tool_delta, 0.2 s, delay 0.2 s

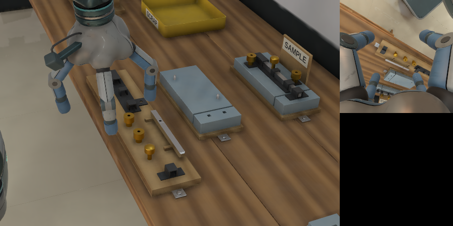R -88 523 802, 7 99 11, -18 -9 98, 122, tips 0 -69 157, 72 0 158, 0 72 158, -72 0 158. Base. Camera 730, 2 57 82, 100 -3 0

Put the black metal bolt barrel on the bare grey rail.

R490599542499500495464t500520500i481500500m500481500r519500500
